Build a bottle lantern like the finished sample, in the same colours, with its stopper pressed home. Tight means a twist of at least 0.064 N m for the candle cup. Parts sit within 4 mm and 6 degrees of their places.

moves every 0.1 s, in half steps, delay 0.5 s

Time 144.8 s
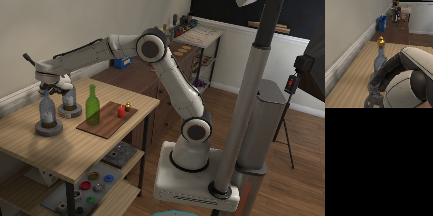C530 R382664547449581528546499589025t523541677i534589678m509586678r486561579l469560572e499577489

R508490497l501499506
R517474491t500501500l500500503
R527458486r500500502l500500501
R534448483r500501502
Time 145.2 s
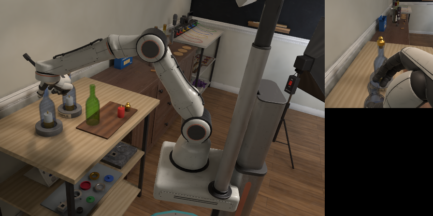C530 R382664547449581528546499589049t522530677i534600678m509600678r486558586l469557578e499577489

R538450497500492496500
R542454526501482490500
R547458554499474486500
R554456571497468486500
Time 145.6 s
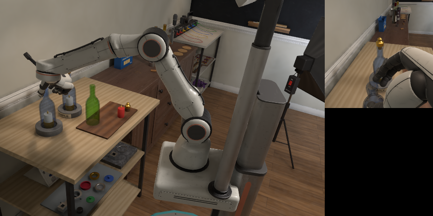C530 R383663547449581528546499589048t521531677i534601678m509601678r486556591l470555584e501575489

R559458576497468486500
R562462574499468484500
R560472570500468482500
R559480563501468484500
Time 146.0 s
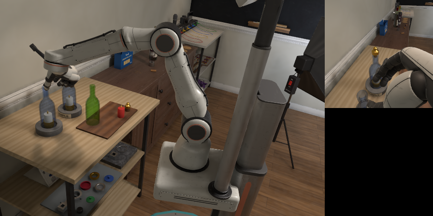C530 R392652547450583525540497592048t521532677i534601678m509601678r486557593l469556584e512569489

R557490557501470484500
R558498551503470484500
R558508547503470484500
R558516543503472484500
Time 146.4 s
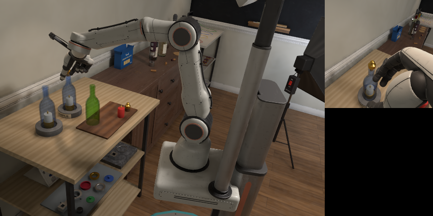C530 R404644562455589511515495599048t521532677i534601678m509601678r486557593l469556584e527564491

R559524541505472486500
R559532539505472486500
R559536535505474486500
R557540533505476488500
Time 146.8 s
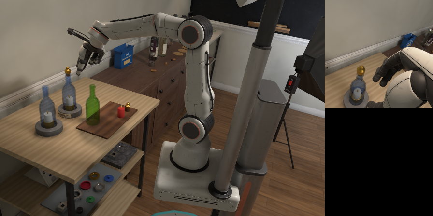C530 R416642574465594501490495599048t521532677i534601678m509601678r486557593l469556584e536562492

R557542533505478488500
R555544531505480490500
R554544529503480490500
R552544529503482492500
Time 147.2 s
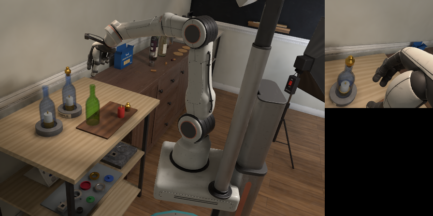C530 R429647583475597497467494594048t521532677i534601678m509601678r486557593l469556584e539562493

R550546529505482492500
R550546527505484492500
R550546527503484492500
R550546527503484492500
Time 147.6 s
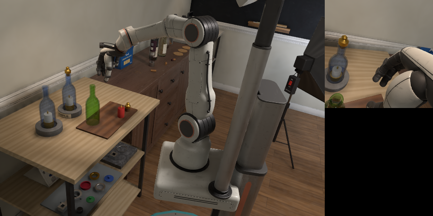C530 R442657591484599497451495587048t521532677i534601678m509601678r486557593l469556584e540562495

R550550527503484494500
R550550527505484494500
R550554529505484494500
R550554529503482492500
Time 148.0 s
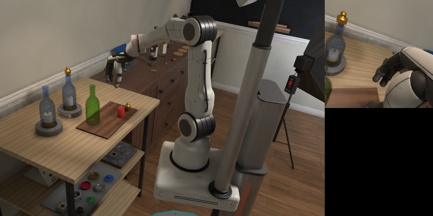C530 R453667597490599497439496579048t521532677i534601678m509601678r486557593l469556584e539563499

R544550526503484492500
R532538519503486494500
R519524508502490496500
hold
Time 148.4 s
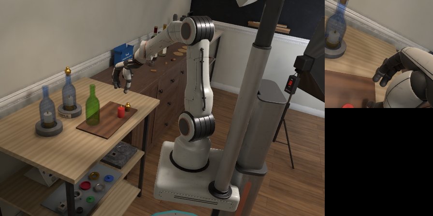C530 R462677603494600498431497572048t521532677i534601678m509601678r486557593l469556584e538564506

R502500498
hold
hold
hold
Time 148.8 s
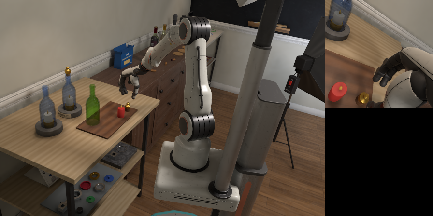C530 R473689610499600499421500562048t521532677i534601678m509601678r486557593l469556584e537567515

hold
R500498496
R498498496
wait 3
R496512500
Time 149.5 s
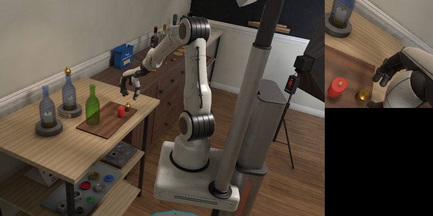C530 R474690610500600500420500560048t521532677i534601678m509601678r486557593l469556584e537568516

R492528501
R490542501
R490550499
R494550497
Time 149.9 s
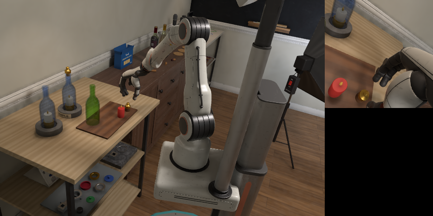C530 R474690610500600500420500560048t521532677i534601678m509601678r486557593l469556584e537567515

R498542498
R500532498
R500526498
R500516498
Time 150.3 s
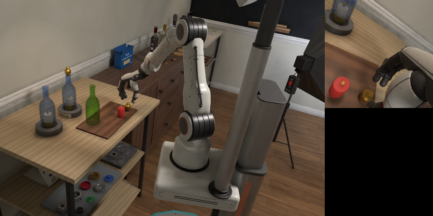C530 R472697610500600500420500560048t521532677i534601678m509601678r486557593l469556584e535569519

hold
hold
hold
Rt500506500i499494500m500495500
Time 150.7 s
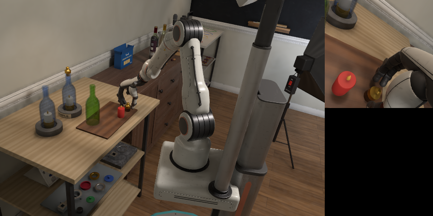C530 R471706610500600500420500560048t521532677i534601678m509601678r486557593l469556584e533572524

hold
Ri500494500m500495500
Rt500505500i500494500m500495500
Rt500504500i500494500m500495500
Rt500504500i500494500m500495500
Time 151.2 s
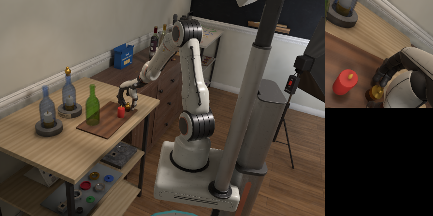C530 R471708610500600500420500560048t521532677i534601678m509601678r486557593l469556584e532573525

Rt500500499i500494500m500495500
Rt500499500i500494500m500495500
Ri500498500m500495500
Ri500500499m500495500
